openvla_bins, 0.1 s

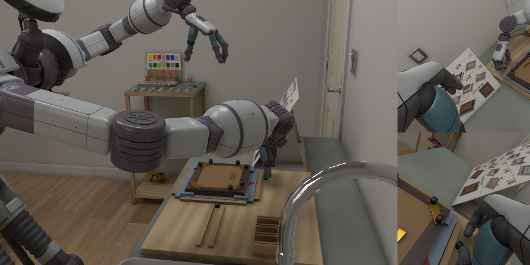R 223 134 1412, 2 95 32, 19 -32 93, 9, tips 24 38 134, 26 79 136, 8 54 93. L 20 -281 1644, 2 96 29, -90 -11 42, 119, tips 21 14 152, 30 -130 154, 6 -130 154. Base. Camera 574, -2 -96 -29

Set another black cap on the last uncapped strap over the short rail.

129 131 129 128 128 128 19 128 128 128 128 128 128 128 128 128 128 128 128 128 128 128 255 128 128 128 128 128 128 128 128 128 128 128 128
